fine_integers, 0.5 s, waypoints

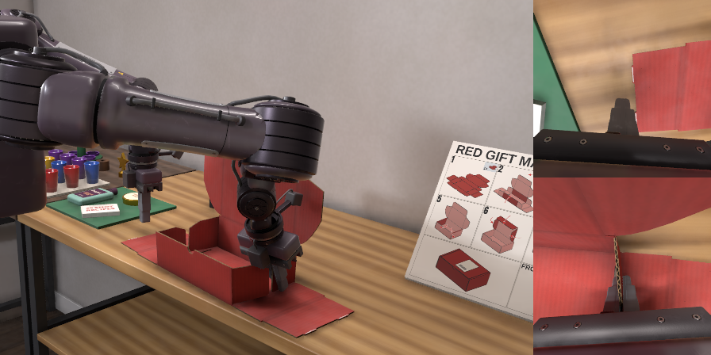R 555 -132 18, 38 9 -92, 21 -98 -1, 2. L 510 297 41, 0 -2 -100, -15 -99 2, 0. Base. Camera -219 -995 543, 62 74 -26, 77 -64 3
55531,-13196,1805,-30155,-3252,-6045,221,51046,29680,4053,31170,-2323,6,0,0,0,0

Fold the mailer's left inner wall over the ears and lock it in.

55534,-13343,821,-30188,-3071,-6423,35,51471,29405,3995,31172,-2321,-9,0,9,7,-3
